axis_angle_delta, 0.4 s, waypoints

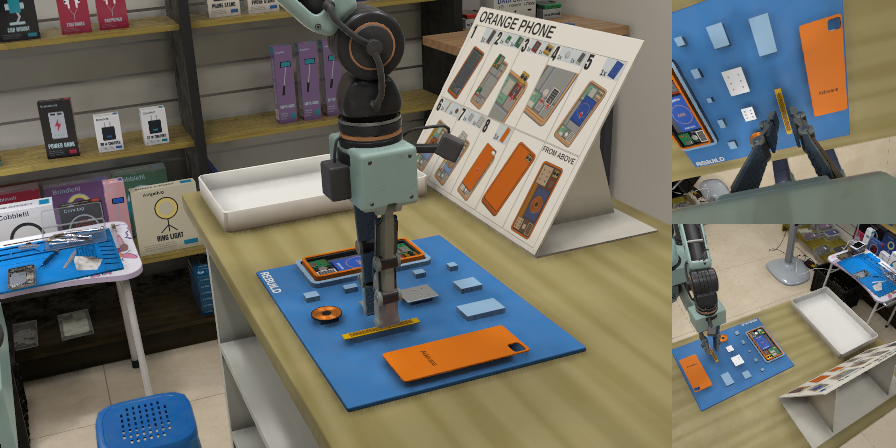R 482 -13 47, 0 0 -100, -3 -100 0, 21. Camera 150 -782 467, 33 87 -36, 93 -37 -7

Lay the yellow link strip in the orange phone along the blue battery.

position: 0.0 -0.1 -0.4; rotation: 0.12 -0.08 -0.99 0.8
